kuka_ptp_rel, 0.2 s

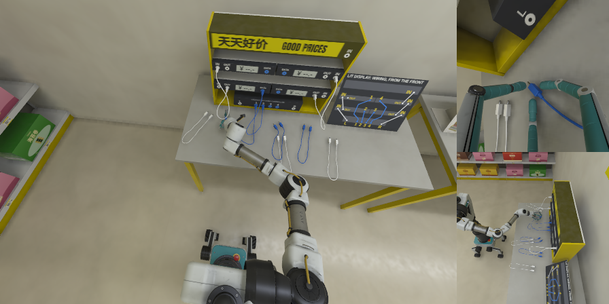R joints 71 10 -79 75 25 -53 -126, 856 120 18, 72 29 -63, -59 -23 -77, 30, tips 0 -21 199, 19 10 199, -19 11 199. Torso joints 256. Base. Camera 149 5 960, 45 6 -89, 14 -99 0

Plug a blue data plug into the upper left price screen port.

PTP_REL {A1 -0.14, A2 -0.12, A3 -0.07, A4 -0.25, A5 -0.16, A6 0.20, A7 0.07}
GRIP(22.0)
SET_thumb({thumb_x 0.0, thumb_y 2.8, thumb_z 0.0})
SET_index({index_x -2.3, index_y -1.5, index_z -0.1})
SET_middle({middle_x 2.2, middle_y -1.4, middle_z -0.1})
